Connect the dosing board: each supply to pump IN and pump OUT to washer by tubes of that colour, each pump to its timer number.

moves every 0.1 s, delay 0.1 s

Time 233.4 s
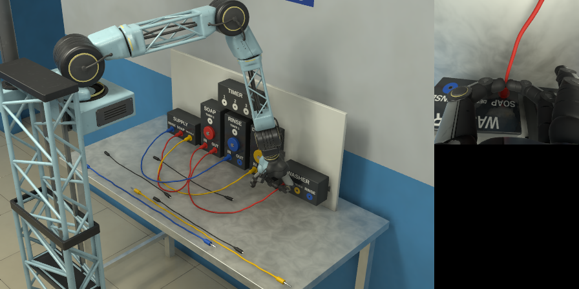C528 R560821762521594525423500564003t500484658i530611667m500511659r470611667e509646748

R500500499t500491500m500512501
R497495496m500505501
R493488491t500498500m500501500
R490483487t500501500
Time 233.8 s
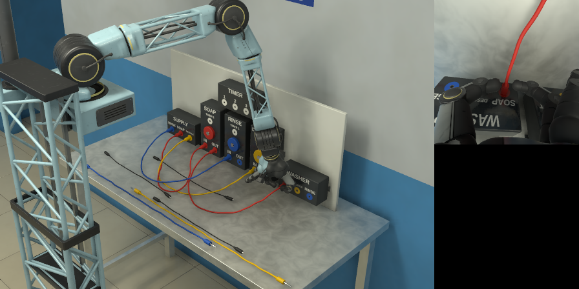C528 R560819761522594526423501563021t500477658i530625657m500521660r470625657e508645748

R487484485m500499500
R487487486
R490490489
R494494494
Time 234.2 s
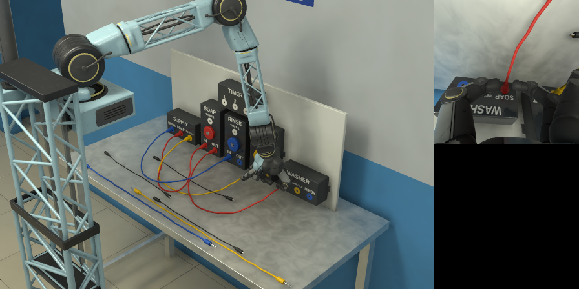C528 R554813754522594526423501563019t500478658i530625657m500520660r470625657e506637748

hold
hold
hold
R500498500500505500500
